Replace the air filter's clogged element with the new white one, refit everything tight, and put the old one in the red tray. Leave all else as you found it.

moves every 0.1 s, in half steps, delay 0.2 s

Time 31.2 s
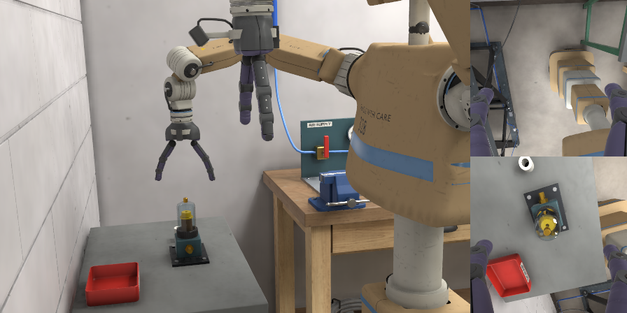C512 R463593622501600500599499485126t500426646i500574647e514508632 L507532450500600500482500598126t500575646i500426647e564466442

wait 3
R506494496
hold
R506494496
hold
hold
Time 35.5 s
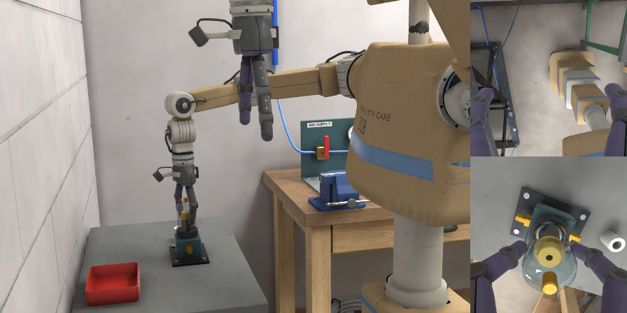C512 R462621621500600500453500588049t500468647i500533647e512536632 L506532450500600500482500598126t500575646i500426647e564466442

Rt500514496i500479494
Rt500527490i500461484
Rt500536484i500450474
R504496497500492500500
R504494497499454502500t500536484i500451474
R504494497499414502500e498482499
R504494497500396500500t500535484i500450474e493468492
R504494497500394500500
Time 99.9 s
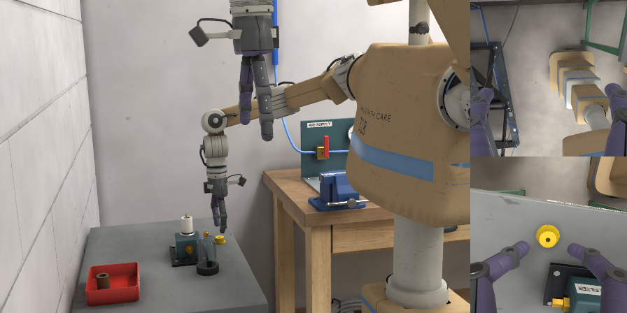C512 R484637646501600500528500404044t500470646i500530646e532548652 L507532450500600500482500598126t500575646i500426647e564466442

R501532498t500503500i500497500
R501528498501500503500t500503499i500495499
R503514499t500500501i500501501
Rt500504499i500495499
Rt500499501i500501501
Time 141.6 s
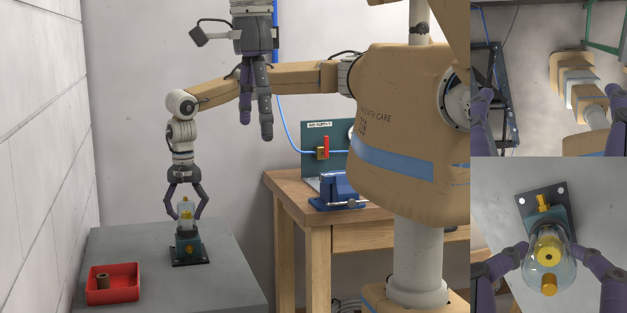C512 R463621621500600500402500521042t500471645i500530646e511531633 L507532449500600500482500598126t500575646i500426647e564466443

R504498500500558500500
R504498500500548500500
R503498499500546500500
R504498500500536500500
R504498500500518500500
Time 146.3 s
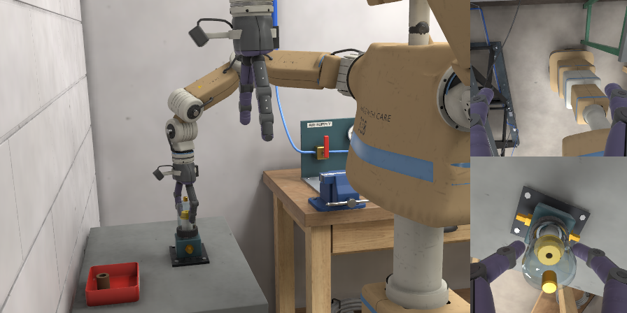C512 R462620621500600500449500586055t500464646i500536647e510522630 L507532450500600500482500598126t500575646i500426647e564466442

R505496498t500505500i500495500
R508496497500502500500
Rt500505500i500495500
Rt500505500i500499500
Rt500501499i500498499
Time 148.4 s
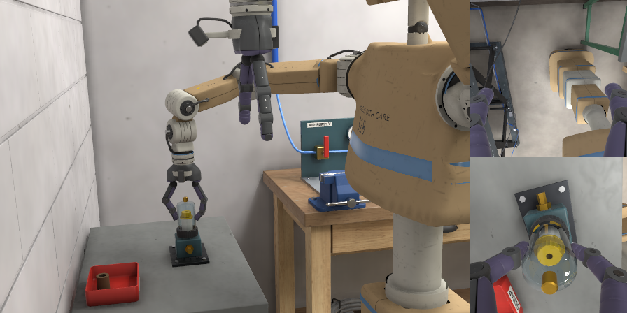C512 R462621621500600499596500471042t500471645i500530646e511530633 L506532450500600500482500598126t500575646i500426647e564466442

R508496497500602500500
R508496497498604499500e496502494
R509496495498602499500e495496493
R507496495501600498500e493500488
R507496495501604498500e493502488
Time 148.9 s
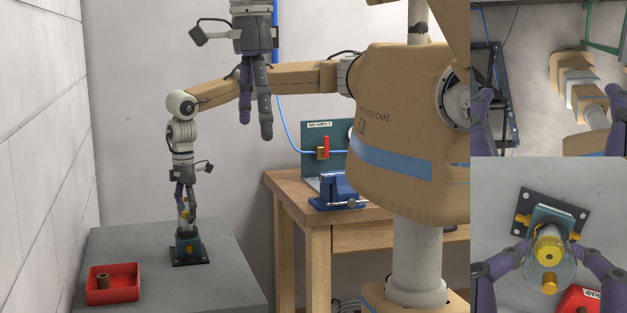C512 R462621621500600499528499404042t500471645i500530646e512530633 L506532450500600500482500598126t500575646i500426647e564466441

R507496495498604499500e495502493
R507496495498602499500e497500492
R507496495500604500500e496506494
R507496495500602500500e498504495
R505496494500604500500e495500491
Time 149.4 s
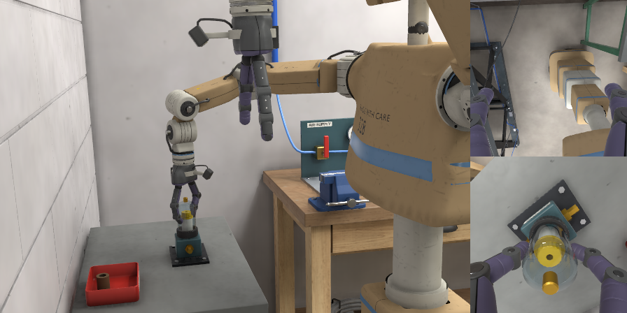C512 R463621621500600500442500418042t500471645i500530646e511530633 L506532450500600500482500598126t500575646i500426647e564466442

R504496495500604500500e494502490
R504496495500602500500
R504496495498602499500e495504491
R504496495500604500500
R504496495500600500500
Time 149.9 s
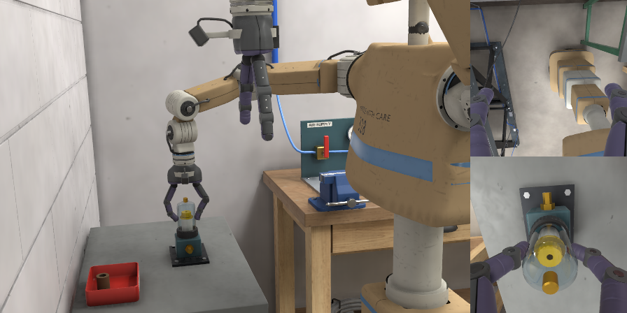C512 R463621621500600500401500512042t500472645i500530646e511531633 L507532450500600500482500598126t500575646i500426647e564466442

R504496497499582502500
R504496497500558500500
R504496497500550500500
R504496497500550500500e495516491
R505496498500534500500
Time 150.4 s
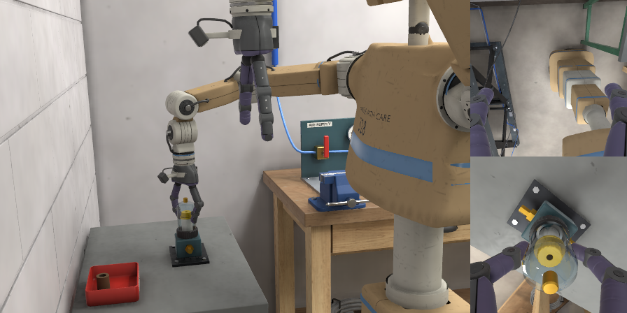C512 R463621621500600500436500577042t500472645i500530646e512534633 L507532450500600500482500598126t500575646i500426647e564466442

R505496498500516500500
hold
hold
R504496497500502500500t500532487i500454478
Rt500515496i500477494
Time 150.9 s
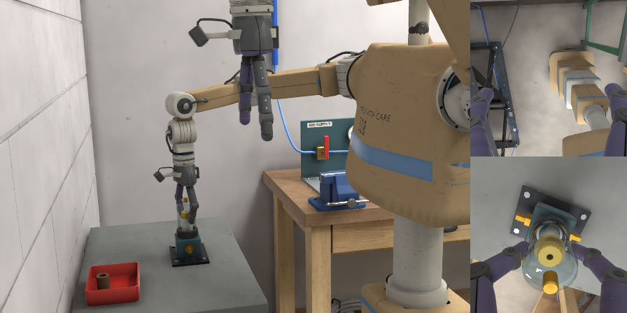C512 R463621621500600500452500588042t500472645i500530646e512536633 L506532450500600500482500598126t500575646i500426647e564466442

Rt500499500i500500501
R504496497500504500500t500497500i500502500
Rt500496500i500504500
R505494498500500500500t500487500i500512499
R505474498500488500500t500477500i500524499
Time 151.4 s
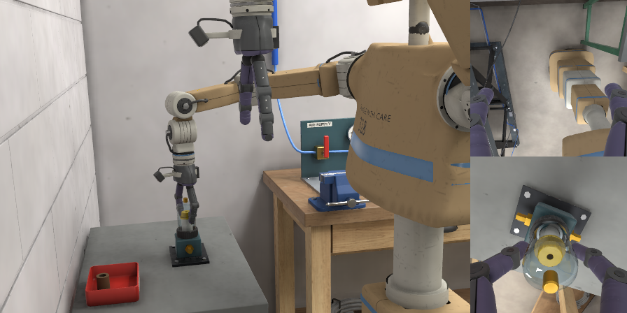C512 R463621621500600500452500588048t500469645i500533647e512536633 L507532450500600500482500598126t500575646i500426647e564466442

R503450499500472500500t500481501i500518500
R504434497500462500500t500489500i500510500
R504424495500458500500
R511422496500460500500
R520426496500466500500
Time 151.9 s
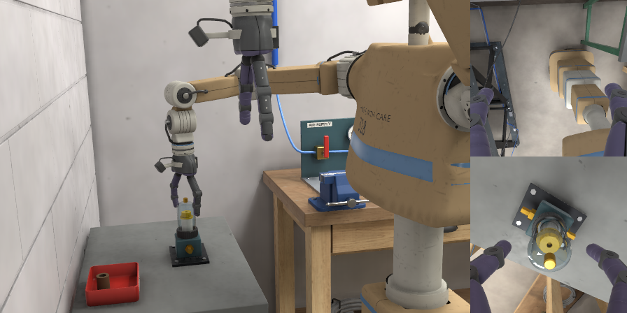C512 R463612621500600500437500577090t500447646i500553647e512531634 L507532450500600500482500598126t500575646i500426647e564466442

R535434493500478500500
R548442488
R548454488
R538466492501500498500
R521482494
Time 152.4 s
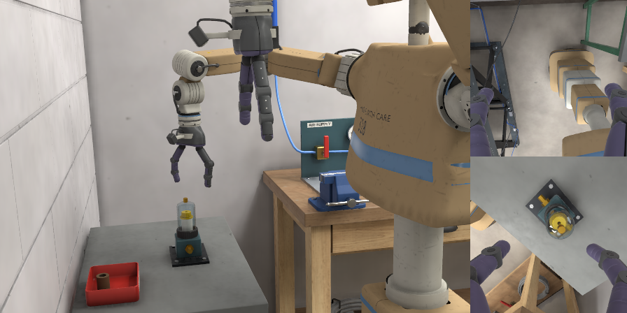C512 R471593619499600500419499558090t500446646i500553647e519513641 L507532450500600500482500598126t500575646i500426647e564466442

hold
hold
hold
hold
hold
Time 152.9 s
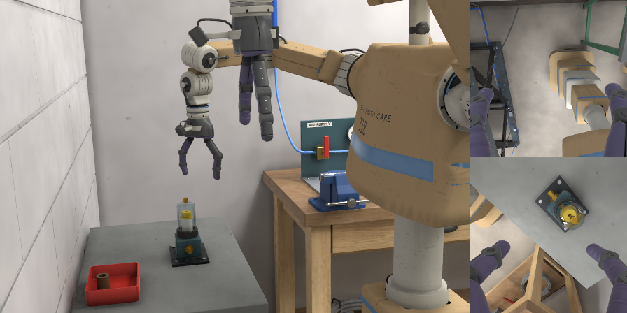C512 R474590619500600500419500558090t500446646i500553647e520511642 L506532450500600500482500598126t500575646i500426647e564466442

hold
R504496497
hold
hold
hold
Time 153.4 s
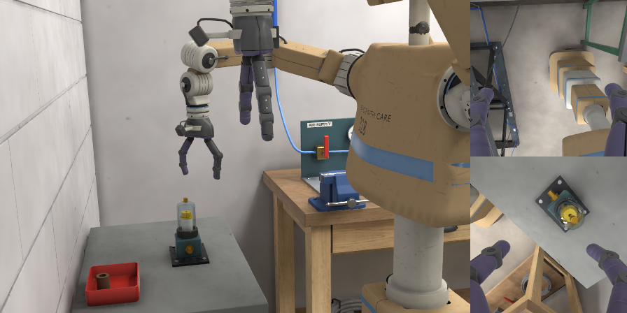C512 R474590619500600500419500558090t500446646i500553647e520511642 L507532450500600500482500598126t500575646i500426647e564466442

hold
hold
hold
hold
hold
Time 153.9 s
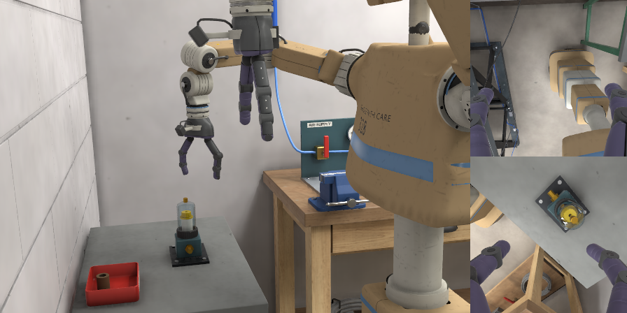C512 R474590619500600500419500558090t500446646i500553647e520511642 L507532450500600500482500598126t500575646i500426647e564466442

done
